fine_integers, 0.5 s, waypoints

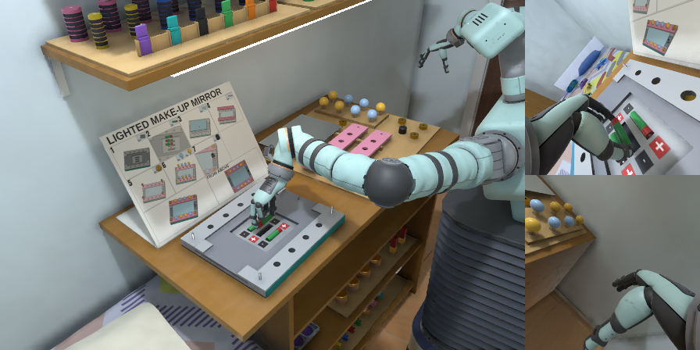R 468 -425 135, 0 0 -100, 100 -8 0, 81, tips 13 -10 103, 18 89 104, 3 90 105. L 525 535 47, 0 0 -100, -5 -100 0, 31, tips 13 -9 105, 13 -67 106, 6 -38 53. Base. Camera -19 1193 754, 53 -64 -56, -79 -61 -5
46815,-42477,13533,-23109,-21245,13,8060,1261,-1034,10330,1783,8898,10428,340,8962,10528,52484,53470,4687,-31362,754,-13,3068,1303,-911,10470,1320,-6676,10555,563,-3802,5264,0,0,0

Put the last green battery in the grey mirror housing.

46819,-42527,13508,-23062,-21227,-28,8060,1258,-1032,10331,1784,8896,10429,337,8961,10529,52409,53656,2375,-31448,610,-29,1565,1427,-2112,10366,1387,-5547,10452,564,-3706,5346,3,12,-1
